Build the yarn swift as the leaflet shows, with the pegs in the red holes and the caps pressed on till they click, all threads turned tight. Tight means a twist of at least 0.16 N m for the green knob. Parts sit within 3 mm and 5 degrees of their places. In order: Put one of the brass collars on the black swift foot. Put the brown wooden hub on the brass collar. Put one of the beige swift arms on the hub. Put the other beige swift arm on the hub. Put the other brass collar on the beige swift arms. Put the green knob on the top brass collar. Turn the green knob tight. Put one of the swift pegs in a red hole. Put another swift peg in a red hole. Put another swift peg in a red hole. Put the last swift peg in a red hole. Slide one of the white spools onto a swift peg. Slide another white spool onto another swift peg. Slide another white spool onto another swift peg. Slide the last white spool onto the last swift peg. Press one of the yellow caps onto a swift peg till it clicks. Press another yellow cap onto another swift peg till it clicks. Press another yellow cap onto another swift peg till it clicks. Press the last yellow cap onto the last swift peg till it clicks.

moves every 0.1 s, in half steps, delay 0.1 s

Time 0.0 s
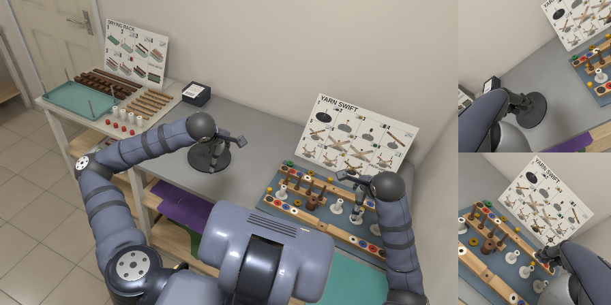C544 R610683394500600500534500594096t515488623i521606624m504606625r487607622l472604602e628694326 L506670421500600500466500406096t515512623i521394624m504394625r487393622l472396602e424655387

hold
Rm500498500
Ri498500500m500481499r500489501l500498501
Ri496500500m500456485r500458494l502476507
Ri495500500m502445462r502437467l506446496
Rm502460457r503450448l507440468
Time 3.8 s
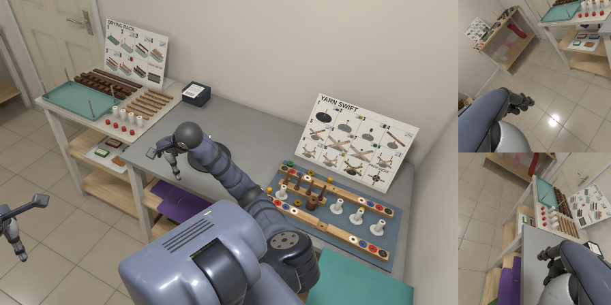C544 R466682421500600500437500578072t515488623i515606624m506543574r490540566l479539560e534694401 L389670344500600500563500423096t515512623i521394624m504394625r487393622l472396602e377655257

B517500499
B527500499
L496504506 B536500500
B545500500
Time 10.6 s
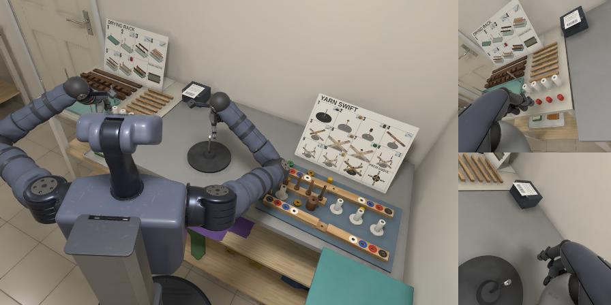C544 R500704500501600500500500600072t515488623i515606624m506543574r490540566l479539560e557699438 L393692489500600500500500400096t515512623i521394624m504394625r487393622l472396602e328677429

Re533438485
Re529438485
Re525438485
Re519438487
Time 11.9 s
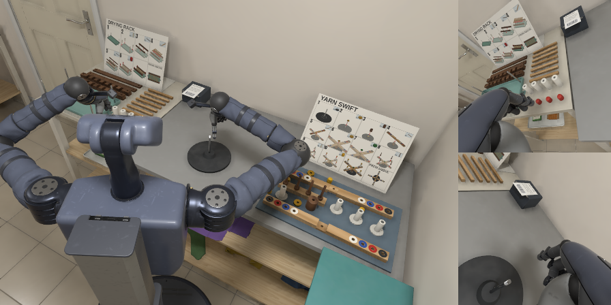C544 R500704500500600500500500600072t515488623i515606624m506543574r490540566l479539560e567672433 L393692489500600500500500400096t515512623i521394624m504394625r487393622l472396602e328678429

R536486493 L475498477
R552494490500502500500t500504501i500496501 L459498464
R552502490502514502500t500512501i500489501 L444498448e455494426
R544506490506526504500i500488501 L430498435
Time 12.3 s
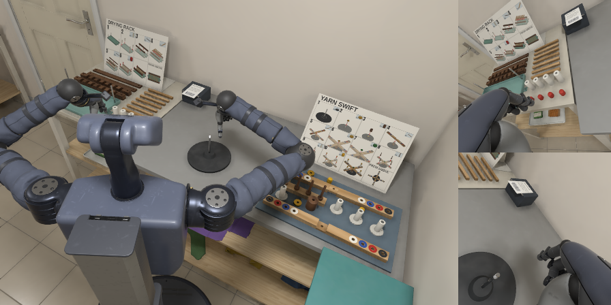C544 R507702499500600500500500600070t515489623i515604624m506543574r490540566l479539560e571672428 L388692484500600500500500400096t515512623i521394624m504394625r487393622l472396602e324678423

R544508490508532504500t500513500i500487500 L423498431
R548510490506534504500t500512500i500487500 L421498429
R552510490506536506500t500513500i500487500 L425498431
R556512490506536506500t500513500i500488500 L428498433
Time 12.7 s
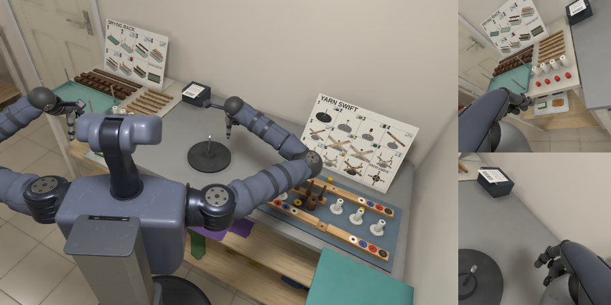C544 R516703497497600504519496598048t515503624i515589625m506543574r490540566l479539560e576674421 L374691471500600500500500400096t515512623i521394624m504394625r487393622l472396602e313676399

R562516488506534504500t500505500i500495500 L440498444
R564516488508534504500t501516498i501485498m500500498r500500498l500500498 L452498456
R568518489508536504500t500502500i500498500m500501500r500500499l501500500 L469498473
R572520489506534504500t500499500m500500501r500500501 L484500487
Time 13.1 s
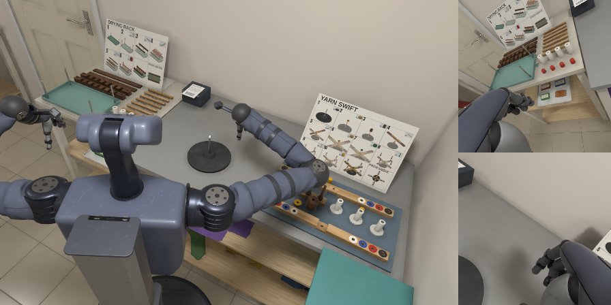C544 R530707494495599511547493588026t515518624i516574625m506543574r490540566l478539559e580676413 L358691457500600500500500400096t515512623i521394624m504394625r487393622l472396602e311673374

R572522489506534504500t499496501i499505501r500500501l500500501 L494500496
R573522487506536506500
R575522487506536504500
R575520487506534504500
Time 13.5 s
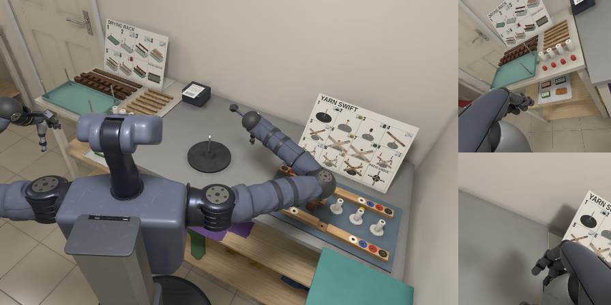C544 R546711492494598517569491572026t515518624i515575625m506543575r490540566l479539560e584677404 L356691455500600500500500400096t515512623i521394624m504394625r487393622l472396602e311672370

R573520487508534504500
R573520487508534504500
R573522487506534506500
R573520487506536506500
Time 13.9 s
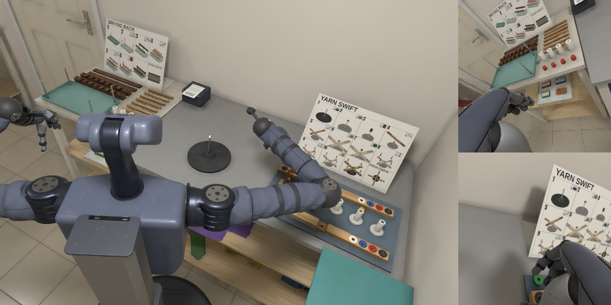C544 R562716490496597524586491551026t515518625i515575625m506543575r490540566l479539560e586678397 L356691455500600500500500400096t515512623i521394624m504394625r487393622l472396602e311672370

R573520487506536504500
R573520487506534504500
R571522487508534504500
R566522489508536504500
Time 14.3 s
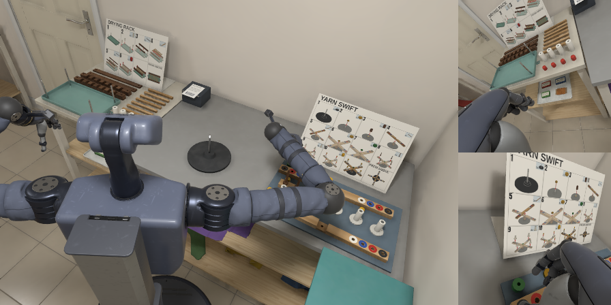C544 R578720487499596529596493526026t515518625i515575625m506543575r490540566l479539560e587678392 L356691455500600500500500400096t515512623i521394624m504394625r487393622l472396602e311672370

R560522488506536504500
R556522490506534504500
R552524492506534504500
R546526492506534504500
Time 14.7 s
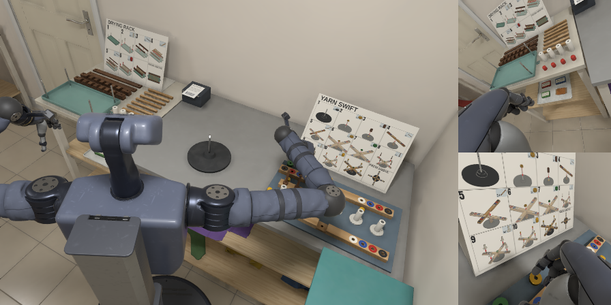C544 R592725485504594534600496500026t515518625i515575625m506543575r490540566l479539560e587679390 L356691455500600500500500400096t515512623i521394624m504394625r487393622l472396602e311672371

R542528492506528504500
R542534492504520502500
R542544492502510502500
R536552493
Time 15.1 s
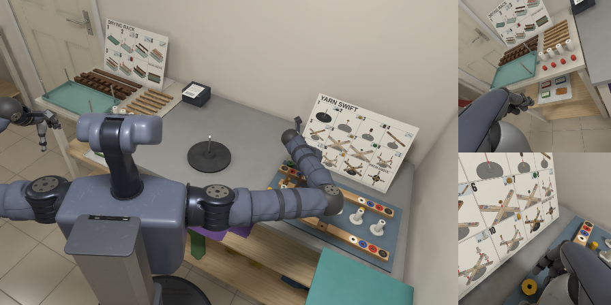C544 R602731483508593536598500479026t515519625i515575625m506543575r490540566l479539560e587680392 L356691455500600500500500400096t515512623i521394624m504394625r487393622l472396602e311672371

R524544497
R510532498e500498504
R502516500 Le500502502
R498504500
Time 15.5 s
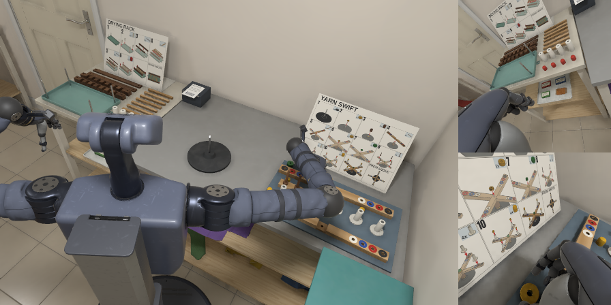C544 R608741482508593536598500478026t515519625i515575625m506543575r490540566l479539560e587680392 L356691455500600500500500400096t515512623i521394624m504394625r487393622l472396602e311671370

hold
hold
hold
hold
R500508498
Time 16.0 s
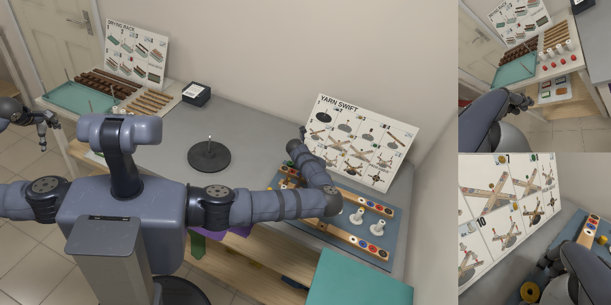C544 R608742482508593536598500478026t515519625i515575625m506543575r490540566l479539560e587681392 L356691455500600500500500400096t515512623i521394624m504394625r487393622l472396602e311672371

R500516496t500506500i500496500
R500520496t500507500i500495500
R500520498t500506500i500495500
R500514498t500505500i500495500
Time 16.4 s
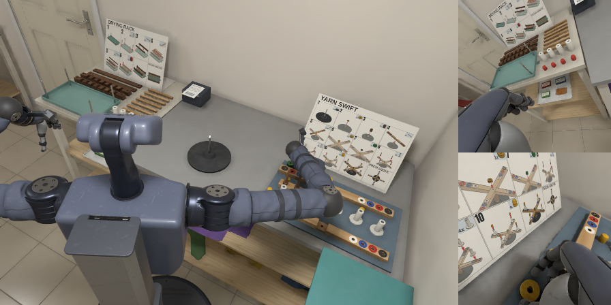C544 R608744482508593536598500478020t515523625i515572625m506543574r490540566l479539560e587681392 L356691455500600500500500400096t515512623i521394624m504394625r487393622l472396602e311672371

Rt500500499i500495500
Rt500499500i500495500
Rt500504499i500497499
Rt500510498i500494498m500500498r500501498l500500498 L500500500
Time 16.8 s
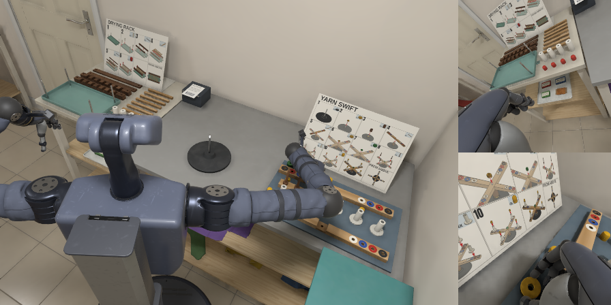C544 R608746481508593537598500478016t515524624i515568626m506543574r490540566l479539560e587681392 L356691455500600500500500400096t515512623i521394624m504394625r487393622l472396602e311672371

R500504502t501515497i501490497m500500497r500500497l501500497
Rm500500497r500500497
Rt500512497i501489497m500500497r500500497l501501497
Rm500500497r500500497
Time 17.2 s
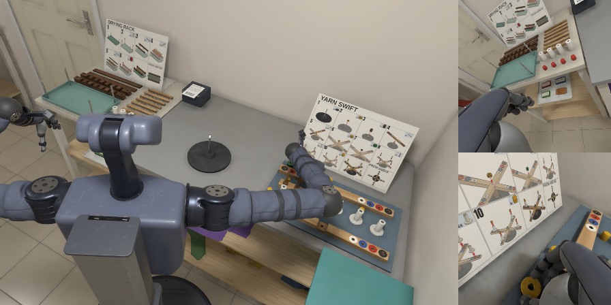C544 R608746482508593537598500478013t516527624i515567625m506543572r490540564l479539557e587681392 L356691455500600500500500400096t515512623i521394624m504394625r487393622l472396602e311672371

Rm500500497r500500497l500500498
R500500500i502489497m500500497r500500497l500500498
R498488500
R492472502t500510498i502491498m500500497r500501497l500501498
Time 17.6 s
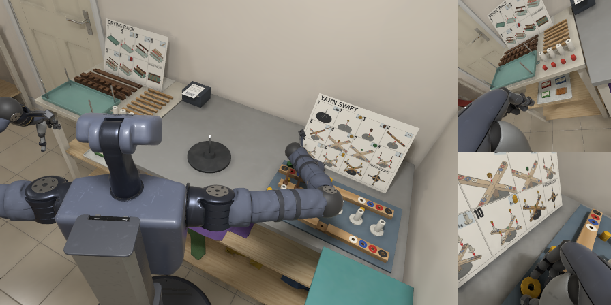C544 R608746482508593536598500478013t515527624i515567625m506544568r490540560l479540554e587681392 L356691455500600500500500400096t515512623i521394624m504394625r487393622l472396602e311672371

R472454505t500506499i501495499m500500497l500501498
R452448508500498498500t500505499i500496499m500501498r499501499l500501499
R442456510500488498500t500507499i500495499r499501500
R442466512500478500500t501508498i501493498
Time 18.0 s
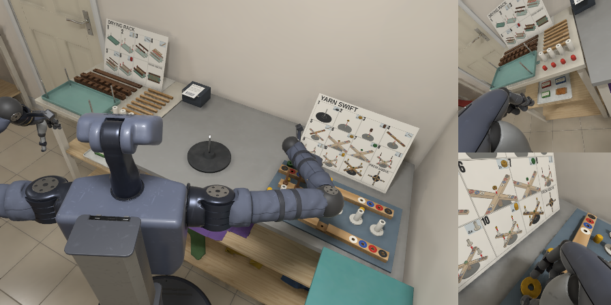C544 R602738482508593536598500479014t515526624i515567625m506544565r490541557l478541552e587681392 L356691455500600500500500400096t515512623i521394624m504394625r487393622l472396602e311672371

R440474512500470502500t501509498i501491498m500500499r500501499
R435476514500464502500t501510498i501490498r500501499l500500499
R427474515500462500500t501511497i501489497m500501499
R417474515500462500500i502488497m500501499r500501499
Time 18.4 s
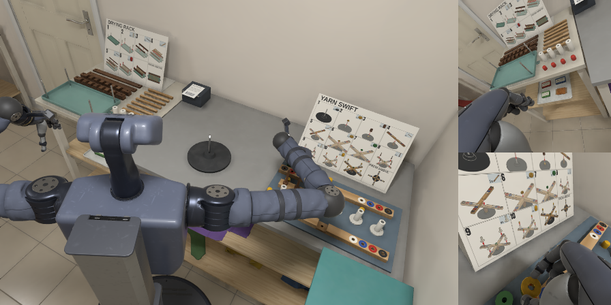C544 R588731485500593537600500500014t515527624i515567625m506544564r490542557l478541552e587680391 L356691455500600500500500400096t515512623i521394624m504394625r487393622l472396602e311672371

R409476517500462500500
R405476518500464500500l500501500
R403476518500464500500
R401476520500462502500
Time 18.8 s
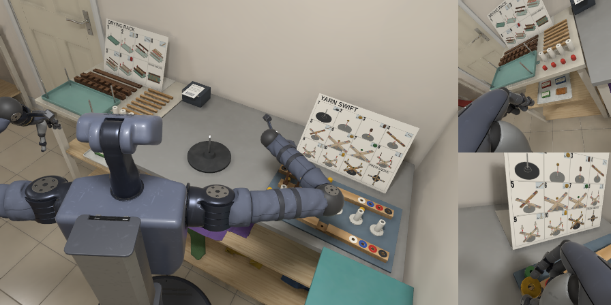C544 R571727488491593536597499524014t515527624i515567625m506545563r490543556l478541551e587680393 L356691455500600500500500400096t515512623i521394624m504394625r487393622l472396602e311672371

R399478520500462502500e493500536
R399476520500462500500e490500540
R401476518500462500500e488502542
R401478518500462502500e486502544
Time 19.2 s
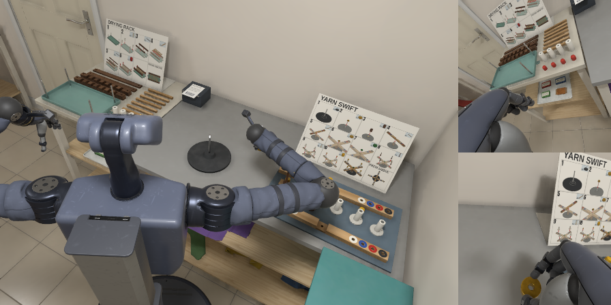C544 R547721493481593532585500553014t515527624i515567625m506545563r490543556l478542551e585680401 L356691455500600500500500400096t515512623i521394624m504394625r487393622l472396602e311672371

R401476520500462502500
R401476520500462500500
R405478520500464500500
R411480519500464500500
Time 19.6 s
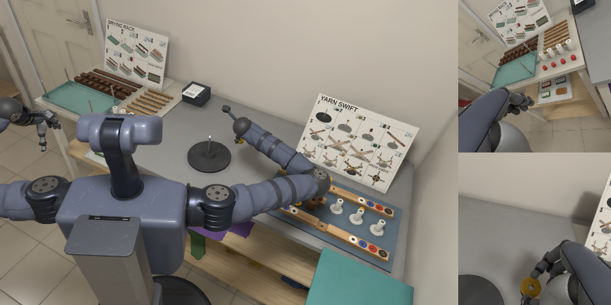C544 R525716497472593524566500575014t515527624i515567625m506545563r490543556l478542551e581681412 L356691455500600500500500400096t515512623i521394624m504394625r487393622l472396602e311672371

R421482515500462502500
R429484513502464502500e483494531
R437488514502472500500
R442494512500480500500
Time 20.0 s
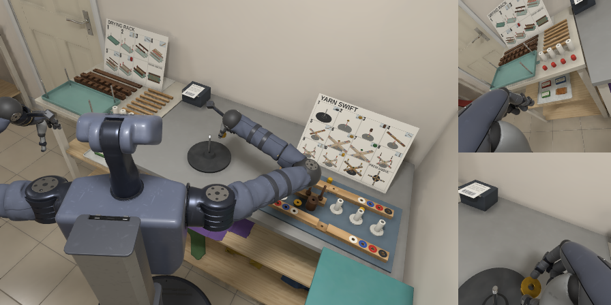C544 R507712500466593516543500590014t515527624i515567625m506545563r490543556l478542551e576681421 L356691455500600500500500400096t515512623i521394624m504394625r487393622l472396602e311672371

R452500510
R466506507
R484506501
hold
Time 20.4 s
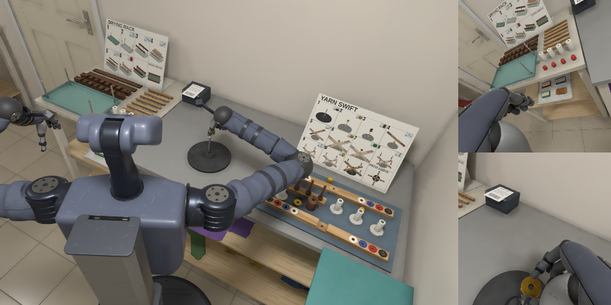C544 R496712502465593513535500594014t515527624i515567625m506545563r490543556l478542551e571682428 L356691455500600500500500400096t515512623i521394624m504394625r487393622l472396602e311672371

hold
R500498500500498500500
hold
hold
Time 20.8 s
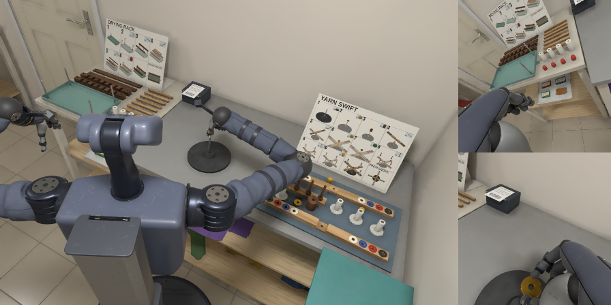C544 R495712502465593513534500594014t515527624i515567625m506545563r490543556l478542551e571682429 L356691455500600500500500400096t515512623i521394624m504394625r487393622l472396602e311672371

hold
R500504498502500504500
R500508496502500508500
R500510496
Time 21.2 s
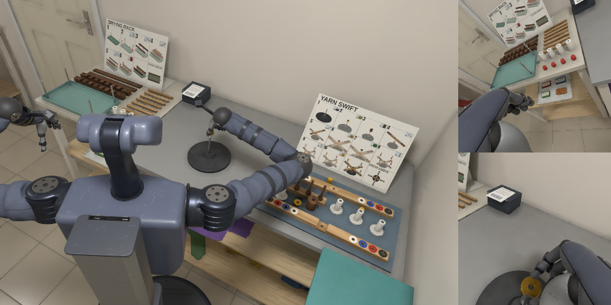C544 R495712502464592513534500594014t515527624i515567625m506545563r490543556l478542551e571682428 L356691455500600500500500400096t515512623i521394624m504394625r487393622l472396602e311672371

R502508500500500504500
R502510502
R502510502
R500508500
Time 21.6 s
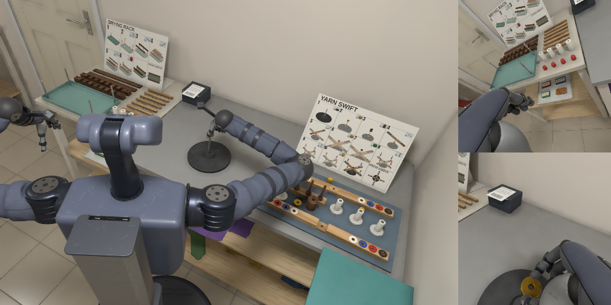C544 R495715502461591513534501594014t515527624i515567625m506545563r490543556l478542551e572684427 L356691455500600500500500400096t515512623i521394624m504394625r487393622l472396602e311672371

R500508498
hold
R500502500
hold
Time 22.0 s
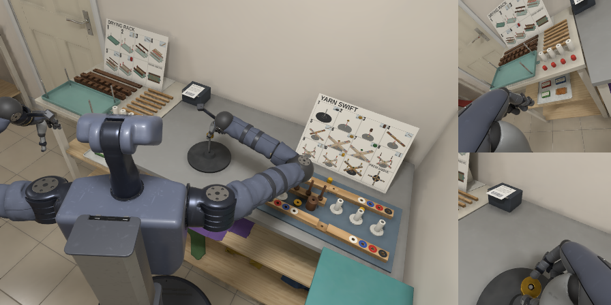C544 R495716502461591513534501594014t515527624i515567625m506545563r490543556l478542551e572684426 L356691455500600500500500400096t515512623i521394624m504394625r487393622l472396602e311672371

hold
R500506500
R500516500
R500530500t502512497
R500540500
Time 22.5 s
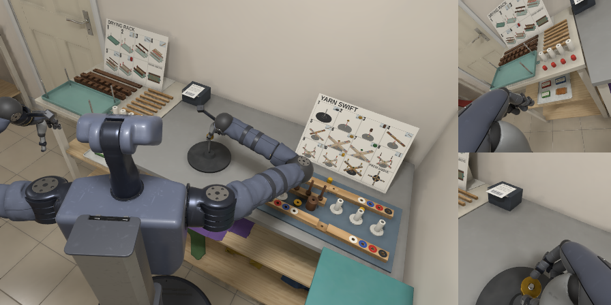C544 R495719502461591513534501594014t515527624i515567625m506545563r490543556l478542551e572685426 L356691455500600500500500400096t515512623i521394624m504394625r487393622l472396602e311672371

R500546500
R502550500e500512496
R500550498
R500548500
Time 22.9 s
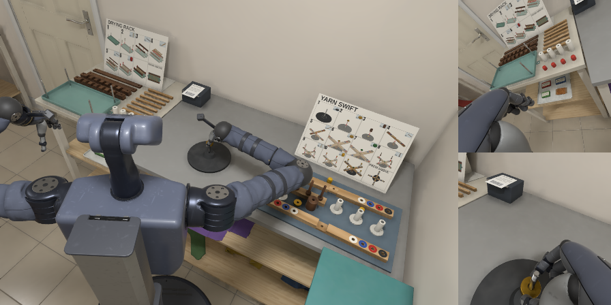C544 R495729502461591513534501594014t516527624i515567625m506545563r490543556l478542551e572688425 L356691455500600500500500400096t515512623i521394624m504394625r487393622l472396602e311672371

R500548500
R500542500
R500532500t501508498i501493498
R500522498t500504499i500496499
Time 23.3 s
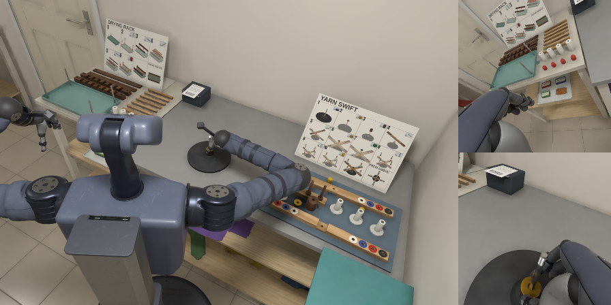C544 R495739502461591513534501594014t516527624i515567625m506545563r490543556l478542551e572692425 L356691455500600500500500400096t515512623i521394624m504394625r487393622l472396602e311672371

R500512498t500502500i500499500
Rt500499500i500501500
Rt500498500i500502500
Rt500497500i500503500
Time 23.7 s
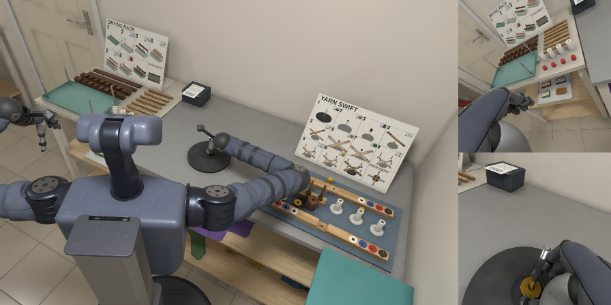C544 R495741502461591513534501594016t516525624i515568625m506545563r490543556l478542551e572694425 L356691455500600500500500400096t515512623i521394624m504394625r487393622l472396602e311672371

Rt500496500i500505500
Rt500493500i500510501m500499505r500498503l501498503
Ri500510501m500498507r500497504l500499503
Ri500504500m500498508r500498506l500499504
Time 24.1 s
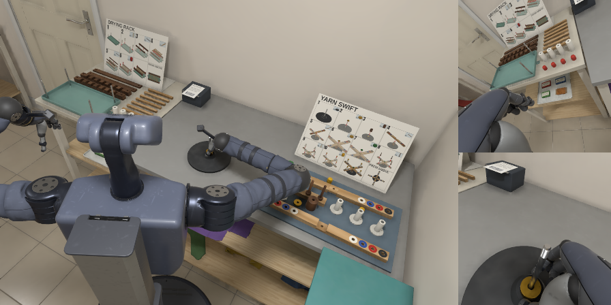C544 R495741502461591513534501594023t516521624i515573625m506545564r490542557l478542552e572694424 L356691455500600500500500400096t515512623i521394624m504394625r487393622l472396602e311672371

R500492500m500500506l500499502
R500482500l500500502
R500462500m500500502r500500502l501498503
R500442500r500500502
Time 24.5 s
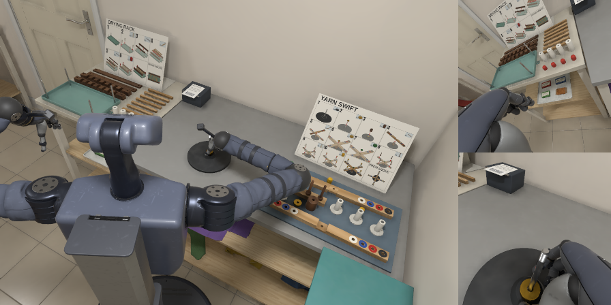C544 R495739502461591513534501594028t515517624i515577625m506544573r490540563l478540556e572693425 L356691455500600500500500400096t515512623i521394624m504394625r487393622l472396602e311672371

R500422502m500500501r500500502l501499503e504462506
R500412500r500500502
R500418500
R500430500
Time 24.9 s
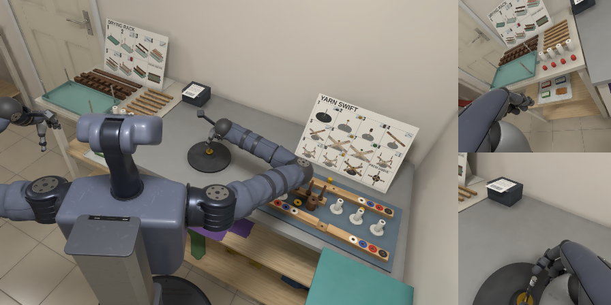C544 R495722502461591513534501594028t516517624i515577625m506544574r490540566l479539559e572686426 L356691455500600500500500400096t515512623i521394624m504394625r487393622l472396602e311672371

R500450500
R500472500
R500488500
R500496500
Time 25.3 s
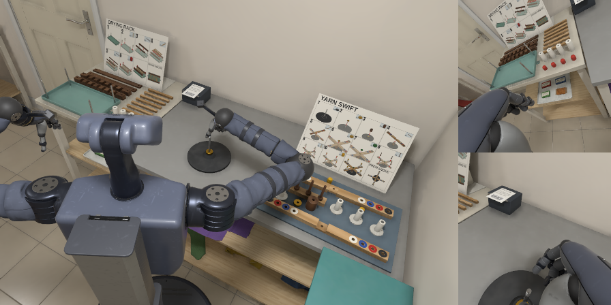C544 R495712502461591513534501594028t516517624i515577625m506544574r490540566l479539560e572683427 L356691455500600500500500400096t515512623i521394624m504394625r487393622l472396602e311672371

hold
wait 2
Rt499497501i500503501m500500503r500500501
Rt499489501i501512501m499501518r500496509l500500502
Rt500479500i504520500m498520540r498509538l501500523
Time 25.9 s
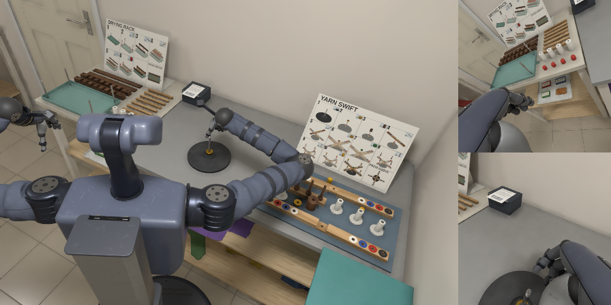C544 R495712502461591513534501594031t515515625i515579626m506543577r490540567l479539560e572682427 L356691455500600500500500400096t515512623i521394624m504394625r487393622l472396602e311672371

Rt500476498i505520499m498554545r495543553l497521545
Rt500482498i504516498m499553530r497561542l491554542
Rm500536509r498552516l492558520
Ri501504499m500518500r502528500l496542497
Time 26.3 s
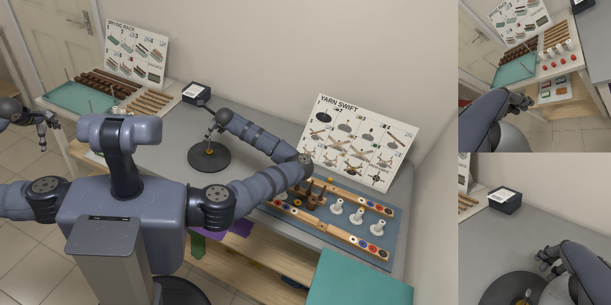C544 R495712502461591513534501594095t515489623i520604625m504594626r486587623l473575610e572682427 L356691455500600500500500400096t515512623i521394624m504394625r487393622l472396602e311672371

Rr501513498l501515494
Rl501508496
hold
R506490496
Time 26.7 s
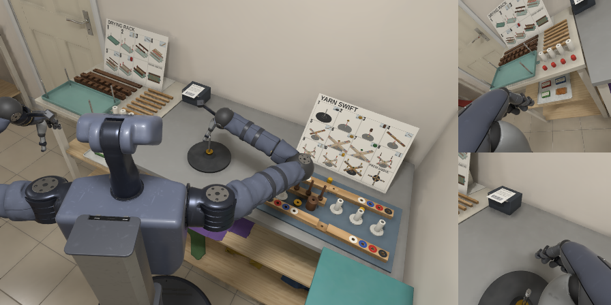C544 R495712502461591513534501594096t515488623i521606624m504606625r487606622l473601604e572682427 L356691455500600500500500400096t515512623i521394624m504394625r487393622l472396602e311672371

R514482491
R531480479
R547484470500502500500t500507501i500497501m500497500r500497500l500497501
R551490468496514498500t500516501i500489501m500488500r500488500l500491505
